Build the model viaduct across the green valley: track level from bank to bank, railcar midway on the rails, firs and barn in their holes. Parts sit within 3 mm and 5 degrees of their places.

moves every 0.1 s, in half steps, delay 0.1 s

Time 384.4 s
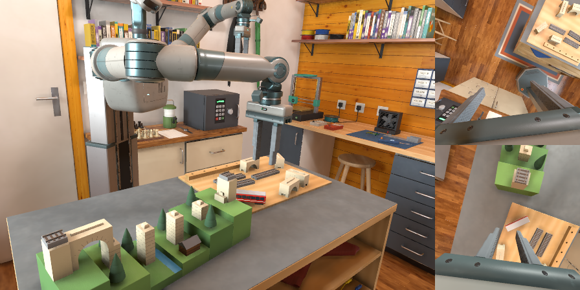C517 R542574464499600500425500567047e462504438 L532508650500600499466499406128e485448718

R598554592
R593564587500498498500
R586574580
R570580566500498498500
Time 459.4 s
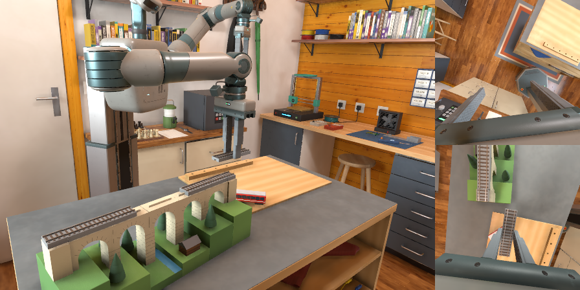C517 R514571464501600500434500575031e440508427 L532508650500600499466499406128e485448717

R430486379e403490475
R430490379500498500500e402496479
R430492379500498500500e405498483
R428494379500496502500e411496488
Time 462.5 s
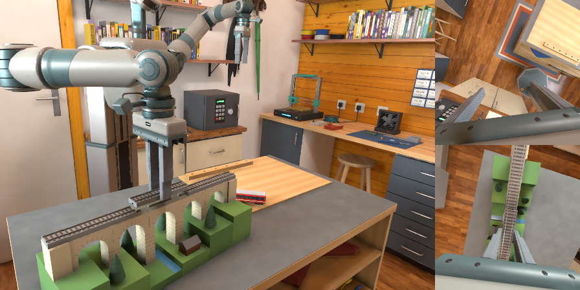C517 R474572398500600499429501571031e393509421 L532508650500600499466499406128e485448718

R501516496
R501516496
R503516496
R503516496
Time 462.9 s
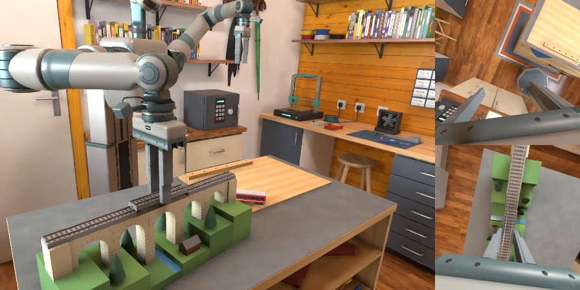C517 R473574398500600499429501571031e393510421 L532508650500600499466499406128e485448718

R502516498
R502514498
R500512498
R501508496
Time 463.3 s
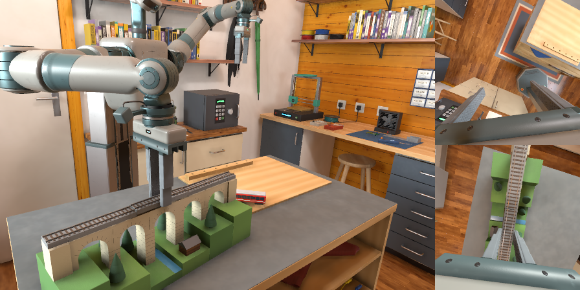C517 R474576398500600499429501571031e393510421 L532508650500600499466499406128e485448718

hold
hold
R501504496500500500512
hold
hold
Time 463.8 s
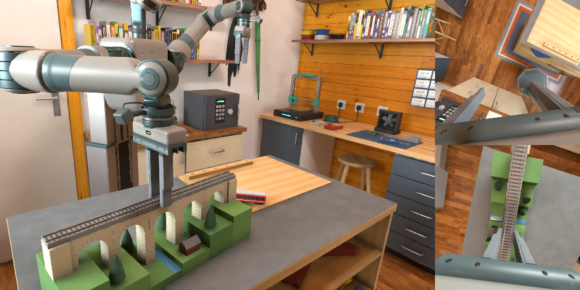C517 R474576398500600499429501571039e393510421 L532508650500600499466499406128e485448718

R503500496
R504488499
R506474503
R516456516500506500500
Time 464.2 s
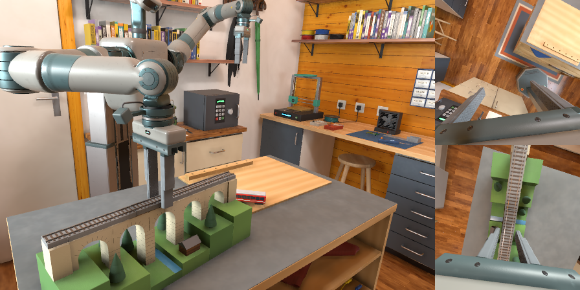C517 R473576398501600499429501571043e393510421 L532508650500600499466499406128e485448718

R530446532500512500500
R551452557502522502500e534482499 Le494516513
R566468578502530502500e551482499
R580486594502536502500
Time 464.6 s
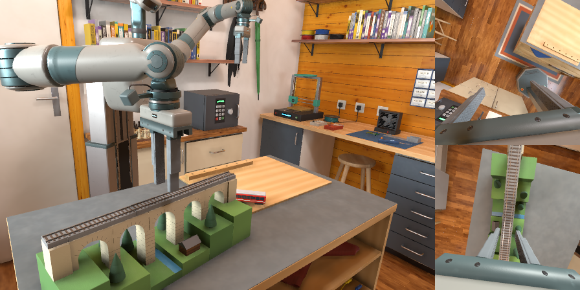C517 R478567403501600499434501575043e396509420 L532508650500600499466499406128e485448718

R585496602502540500500
R588502607502540500500
R588504607502540500500
R588506607502540500500
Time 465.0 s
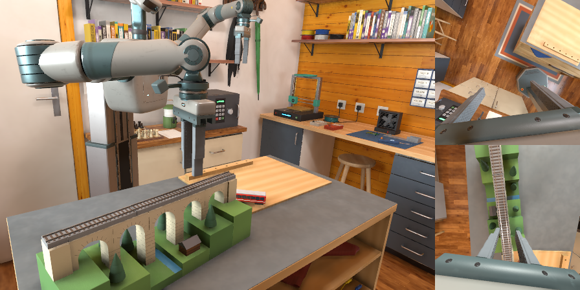C517 R490565417500600499449501586043e408507420 L532508650500600499466499406128e485448717

R590508609502542500500e597488515
R588514607502542500500e599492517
R589524605500540500500e600496524 Le498516516
R585538602500538498500e597506525
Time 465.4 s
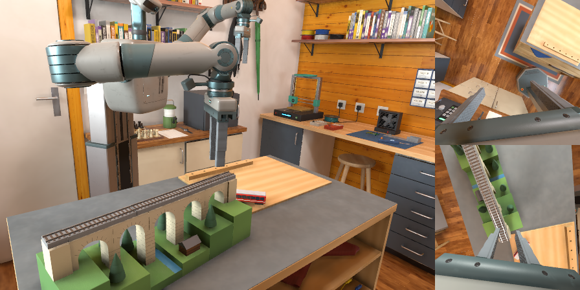C517 R506566438499600500474500597043e424506422 L532508650500600499465499406128e485448717

R583554600500538498500e601514532
R578568595502536498500
R573584587502534500500
R562596575502530500500
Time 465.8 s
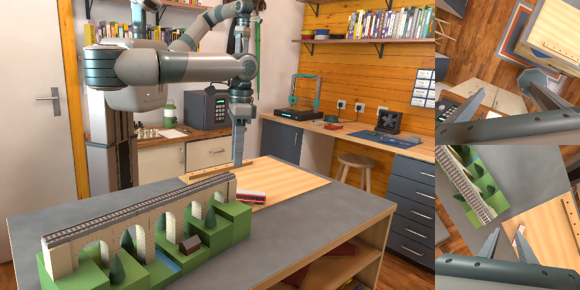C517 R520573456500600500496500600043e440509427 L532508650500600499466499406128e486448718

R554608562500524500500
R538606544500516498500
R525598528500510498500
R515574512
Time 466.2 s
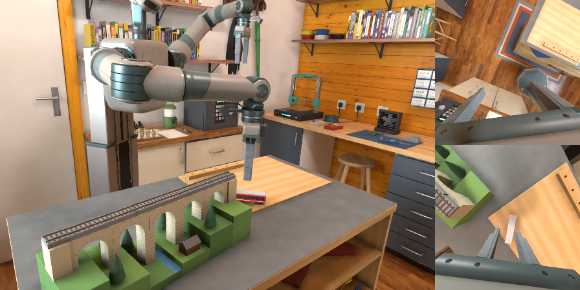C517 R530590467499600500511500599043e452517433 L532508650500600499466499406128e485448717

R505554505
R504532501500502498500
hold
hold
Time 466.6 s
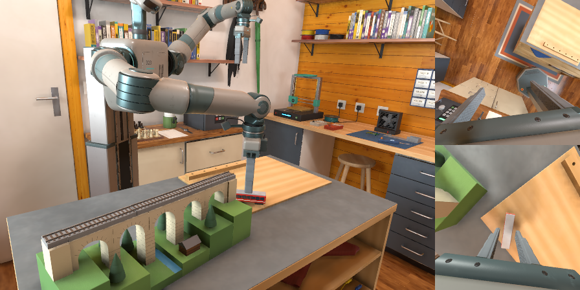C517 R531599469499600500514500599043e454522434 L532508650500600499466499406128e485448717

hold
hold
R503514494500500500496
R505526495
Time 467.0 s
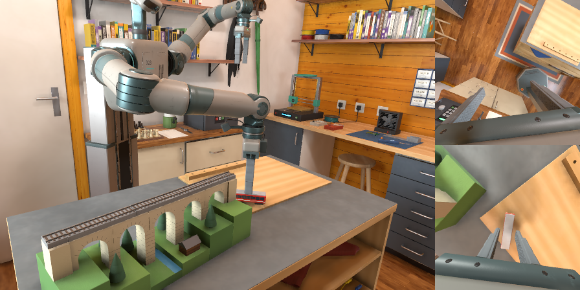C517 R531600469500600500514500599041e454522434 L532508650500600499466499406128e485448717

R505540495
R505544497
R502542498e511510508
R502532498
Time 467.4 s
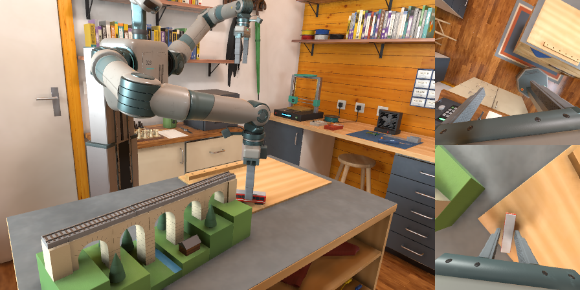C517 R532606469500600500514500599039e455525435 L532508650500600499466499406128e485448717

R500522498
hold
R501506496
hold
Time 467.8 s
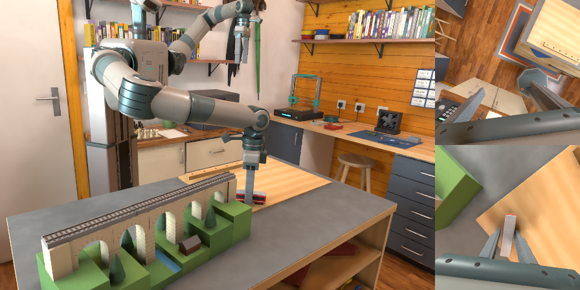C517 R532609469500600500514500599039e455526435 L532508650500600499466499406128e485448717

hold
hold
R502502498500500500461
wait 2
R500504498
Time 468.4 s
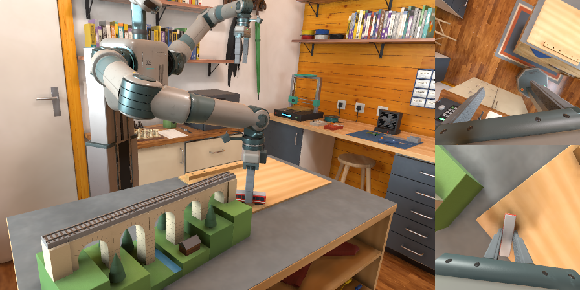C517 R532609469500600500514500599027e455526435 L532508650500600499466499406128e485448717

R500502498
R501492496
R501476496
R499444494
R495418489500498500500
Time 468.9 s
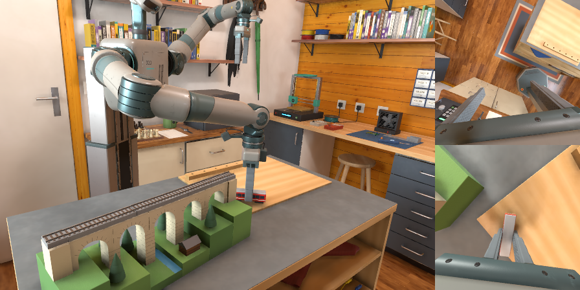C517 R531607469500600500514500599027e455525435 L532508650500600499466499406128e485448717

R489394480500492500500
R478386469502488502500
R466386453502484502500
R455392441502480502500
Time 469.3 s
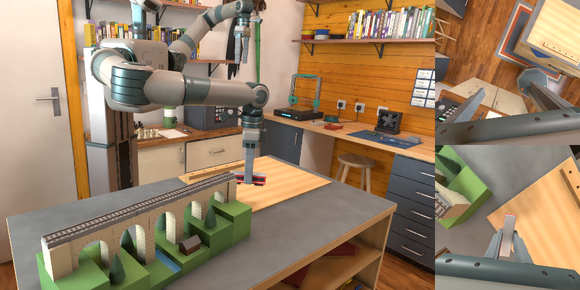C517 R529589466500600500510500600027e451518432 L532508650500600499466499406128e485448717

R445402428500476502500e437444471 Le496516516
R438414421500472502500
R433428412500468500500
R428442407500466500500
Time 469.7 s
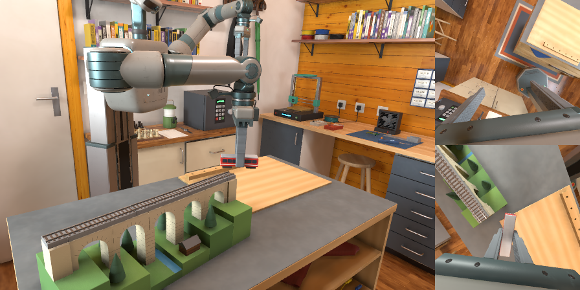C517 R520572454500600500496500600027e441509427 L532508650500600499466499406128e485448717

R423456401500464500500
R421470396500464502500
R420484394500462502500
R418492392500462502500
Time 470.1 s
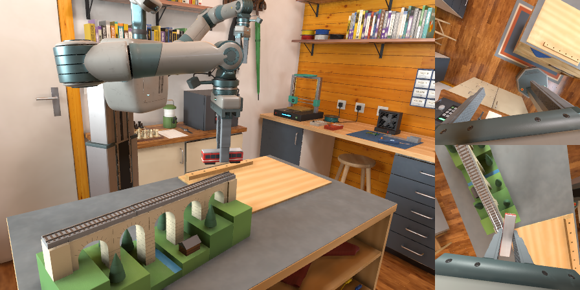C517 R508565440501600500477500597027e425506423 L532508650500600499466499406128e486449718

R418500392500462502500
R416502392500462500500
R418504392500460500500e418498495
R418504394500462500500e422498497
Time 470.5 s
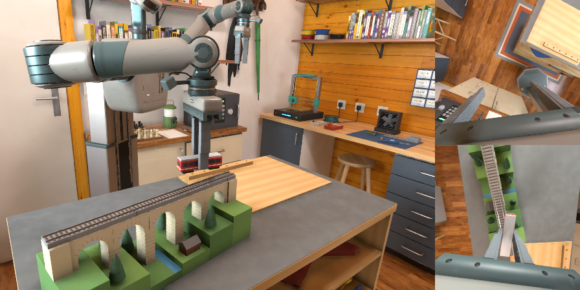C517 R494564423500600500456500590027e410507421 L532508650500600499466499406128e486449718

R421502398500464500500e429496500
R428504405498466500500
R440512419498470500500
R454520437498478502500
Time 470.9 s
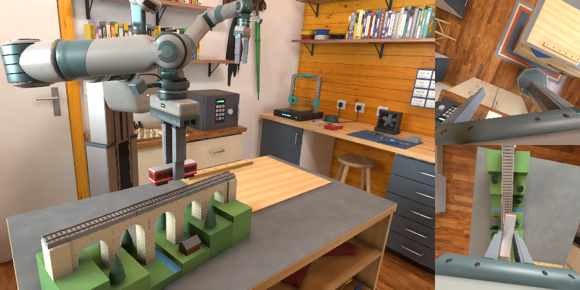C517 R479564404501600500436500577027e398507420 L532508650500600499466499406128e486449718

R471528458500486502500
R485528476
R495522489
hold
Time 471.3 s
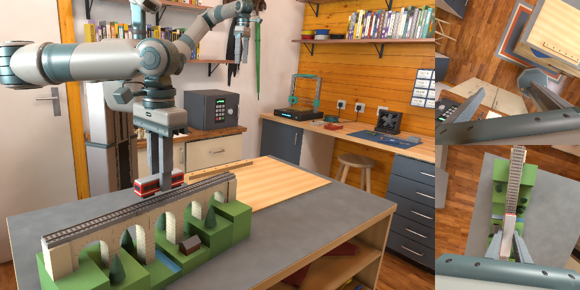C517 R474567398500600500430500571027e394508421 L532508650500600499466499406128e486449718

hold
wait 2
R501504496
R501508496500500498500
R501510496
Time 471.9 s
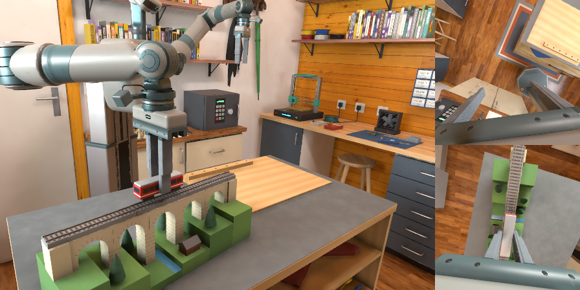C517 R474568398500600500430500571027e394508421 L532508650500600499466499406128e486449718

R502512498500498498500
R502512498
R502514498
R503514496
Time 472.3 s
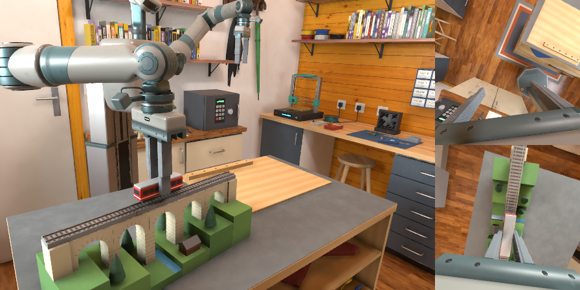C517 R473569398501600500429501571027e393509421 L532508650500600499466499406128e486449718

R503514496
R501512496
hold
R501508496
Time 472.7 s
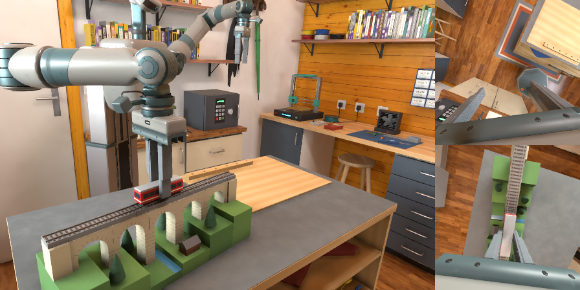C517 R474571398501600500429501571027e393509421 L532508650500600499466499406128e486449718

hold
R503508496
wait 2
R503506496502500498533
R503504496
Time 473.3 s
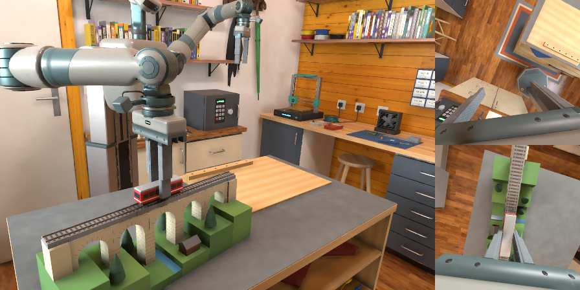C517 R474571398500600500429501571027e393509421 L532508650500600499466499406128e486449717

R501502496
R500498498
R500490498
R502476498
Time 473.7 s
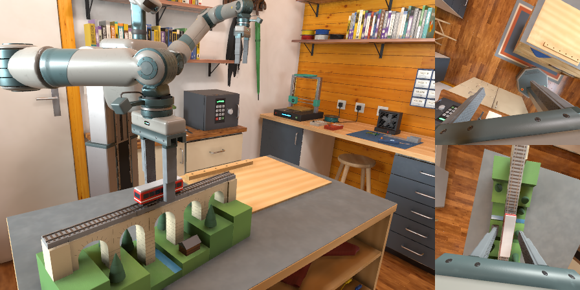C517 R473571398501600500429500571060e393509421 L532508650500600499466499406128e486449717

R500452502
R497430508
R489410521
R481400534
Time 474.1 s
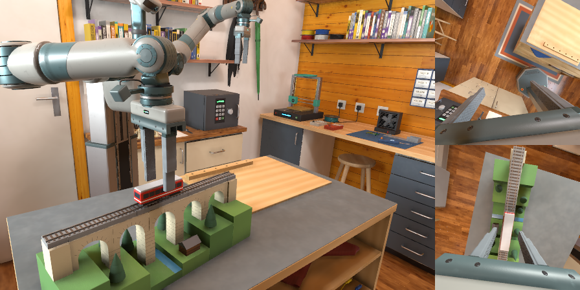C517 R473564398501600500429501571060e392508421 L532508650500600499466499406128e486449718

R471404553
R461416567
R453442580
R452466584
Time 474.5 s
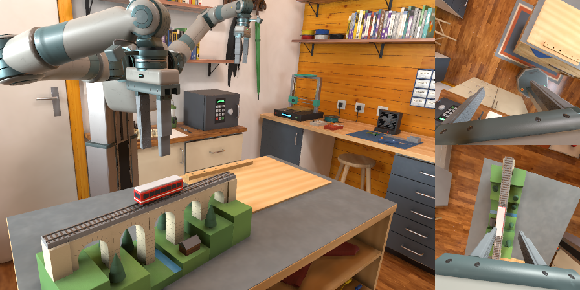C517 R469547407502600500429501571060e389505421 L532508650500600499466499406128e486449717

R455492579
R463506568
R473518547
R486522526
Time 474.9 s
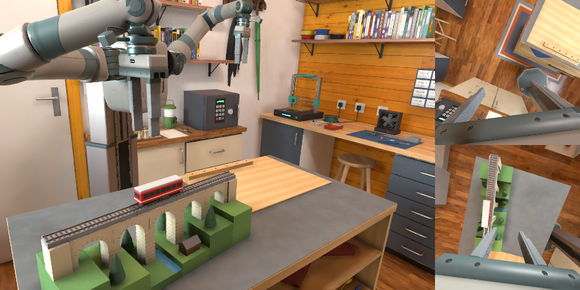C517 R461543420502600499429502571060e381506422 L532508650500600499466499406128e486449717

R495518509
hold
hold
hold
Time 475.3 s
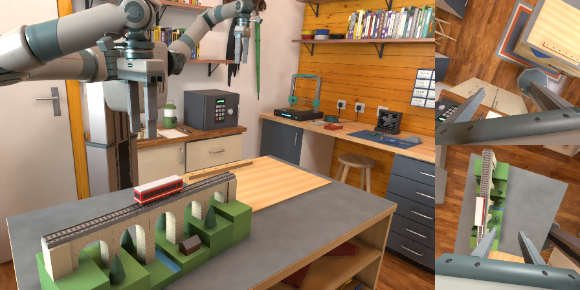C517 R459545424501600500429501571060e379506423 L532508650500600499466499406128e486449717

hold
hold
hold
hold
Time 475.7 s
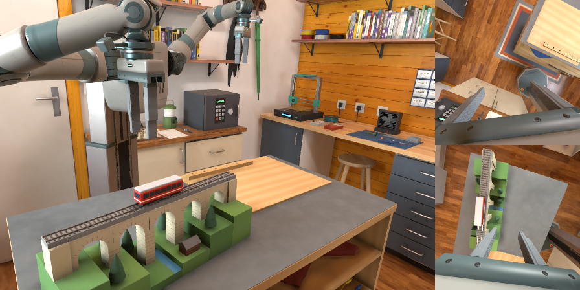C517 R459545424501600500429501571060e379506423 L532508650500600499466499406128e486449717

hold
hold
hold
hold
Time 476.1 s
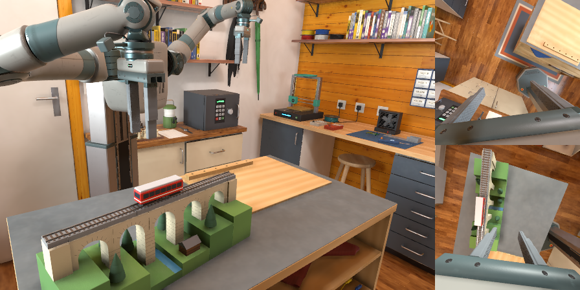C517 R459545424501600500429501571060e379506423 L532508650500600499466499406128e486449717

done
